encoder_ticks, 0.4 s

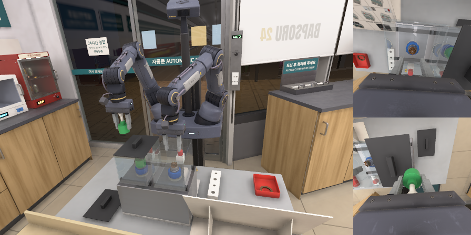R joints -25 34 -20 74 -9 76 10, 539 -171 1119, 0 0 -100, 0 -100 0, 47. L joints -22 47 -3 72 -18 69 27, 557 58 1040, 0 0 -100, 0 -100 0, 44. Torso joints 576. Base. Camera 1234 288 1460, -89 -27 -37, -26 96 -7
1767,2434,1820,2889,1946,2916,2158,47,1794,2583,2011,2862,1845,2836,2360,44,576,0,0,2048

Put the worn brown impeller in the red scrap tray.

1770,2431,1819,2893,1944,2914,2154,32,1801,2606,2008,2876,1843,2795,2364,44,576,0,0,2048
